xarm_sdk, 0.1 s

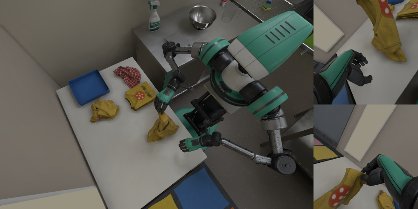R 499 -84 1113, 47 28 -84, 81 23 54, 0, tips 17 36 124, 23 51 126, 3 49 126, -13 47 122, -28 49 109. L 433 125 925, 4 -12 -99, -91 41 -8, 42, tips 15 -18 124, 21 -75 125, 4 -75 125, -12 -76 121, -28 -78 109. Base. Camera 743 164 1916, -28 -34 -90, -83 55 5
right.set_servo_cartesian([498.6, -84.3, 1112.6, 147.4, -6.7, 110.0])
right.set_gripper_position(0)
right.move_thumb(17.0, 35.7, 124.4)
right.move_index(22.6, 51.0, 125.9)
right.move_middle(3.4, 48.7, 126.3)
right.move_ring(-12.7, 47.1, 122.0)
right.move_little(-27.6, 48.8, 109.2)
left.set_servo_cartesian([432.8, 125.4, 925.4, -175.3, -5.2, -114.4])
left.set_gripper_position(370)
left.move_thumb(14.8, -18.2, 124.2)
left.move_index(21.0, -75.2, 125.2)
left.move_middle(3.8, -74.9, 124.9)
left.move_ring(-12.4, -75.7, 121.4)
left.move_little(-27.8, -77.8, 109.2)
base.move(0.0, 0.0, 0.0)

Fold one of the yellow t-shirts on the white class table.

right.set_servo_cartesian([501.9, -82.2, 1140.6, 144.9, -6.6, 110.3])
right.move_thumb(19.4, 68.8, 108.3)
right.move_index(18.2, 29.5, 115.7)
right.move_middle(5.0, 38.4, 120.6)
right.move_ring(-12.7, 47.9, 121.9)
right.move_little(-27.6, 49.0, 109.2)
left.set_servo_cartesian([432.7, 125.3, 925.4, -175.3, -5.2, -114.4])
left.set_gripper_position(369)
left.move_thumb(14.7, -18.4, 124.2)
left.move_index(20.8, -75.7, 124.9)
left.move_ring(-12.2, -75.2, 122.1)
left.move_little(-27.7, -77.9, 109.2)
